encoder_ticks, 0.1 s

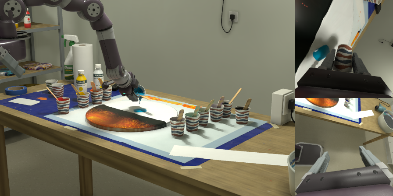R joints -2 11 30 121 88 37 -9, 388 -41 1099, 21 61 -77, 90 19 40, 94. L joints 68 73 27 65 48 -42 -93, 160 732 854, -23 75 -62, -35 53 77, 53. Torso joints 841. Camera 1573 -758 1405, -64 72 -27, 74 67 -1
2022,2177,2386,3419,3052,2466,1947,94,2824,2880,2361,2789,2590,1575,992,53,841

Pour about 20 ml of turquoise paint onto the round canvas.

2022,2177,2386,3419,3052,2466,1947,94,2824,2880,2360,2789,2591,1575,991,51,841
